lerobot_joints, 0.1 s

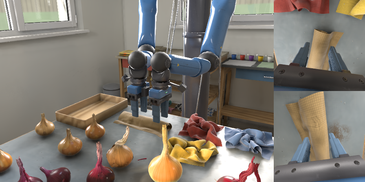R joints -29 22 79 0 -102 -61, 510 20 52, 0 0 -100, -100 1 0, 50. L joints -12 14 92 0 -105 -78, 512 126 53, 1 0 -100, 100 0 1, 50. Torso joints 656. Base. Camera 1262 589 452, -75 -58 -31, -60 80 -3
{"right_j1.pos": -28.6, "right_j2.pos": 22.4, "right_j3.pos": 79.1, "right_j4.pos": 0.3, "right_j5.pos": -101.6, "right_j6.pos": -60.7, "right_grip.pos": 53, "left_j1.pos": -11.7, "left_j2.pos": 14.1, "left_j3.pos": 91.6, "left_j4.pos": -0.1, "left_j5.pos": -105.3, "left_j6.pos": -78.3, "left_grip.pos": 53, "t1.pos": 655.5, "forward.pos": 0.0, "left.pos": 0.0, "turn_left.pos": 0.0}

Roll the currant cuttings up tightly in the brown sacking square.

{"right_j1.pos": -28.3, "right_j2.pos": 22.7, "right_j3.pos": 81.2, "right_j4.pos": 0.3, "right_j5.pos": -104.0, "right_j6.pos": -61.0, "right_grip.pos": 46, "left_j1.pos": -11.7, "left_j2.pos": 15.0, "left_j3.pos": 92.7, "left_j4.pos": 0.1, "left_j5.pos": -107.9, "left_j6.pos": -78.3, "left_grip.pos": 46, "t1.pos": 655.5, "forward.pos": 0.0, "left.pos": 0.0, "turn_left.pos": 0.0}
